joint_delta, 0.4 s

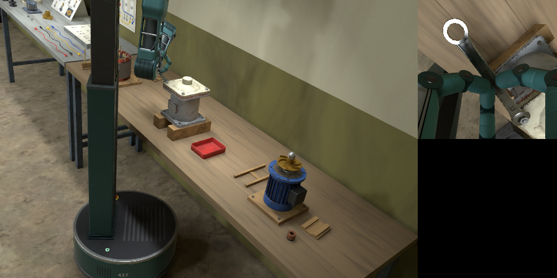R joints -72 -21 137 31 -93 118, 105 216 229, 13 7 -99, 75 -66 5, 4, tips 0 -6 135, 17 10 136, -5 3 136. Torso joints 833. Base. Camera 43 -1619 986, 16 85 -51, 98 -11 13

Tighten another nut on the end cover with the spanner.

R515508494451544589496t500508494i486492491m510494491 B500500500
